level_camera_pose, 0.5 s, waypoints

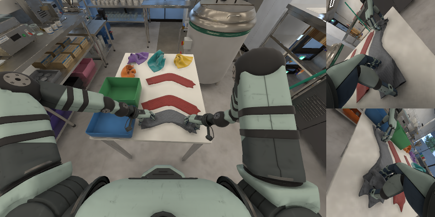R 168 598 274, -1 100 1, -82 -1 58, 46, tips 12 12 104, 17 71 105, 3 71 105, -11 65 102. L -99 597 305, 1 100 1, -92 1 -39, 80, tips 12 7 104, 17 -85 106, 3 -85 105, -11 -86 103. Base. Head 0 56. Camera 1412, 0 83 56, 100 0 0
R542649319499600501418499558046t500500500i500500500m500500500r500500500 L475649326501600501408501461080t500500500i500500500m500500500r500500500 B500500500 E500500

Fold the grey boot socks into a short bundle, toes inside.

R541650319500600500418500558033t500506500i500492500m500493500r500491500 L475650326500600500408500461079m500501500
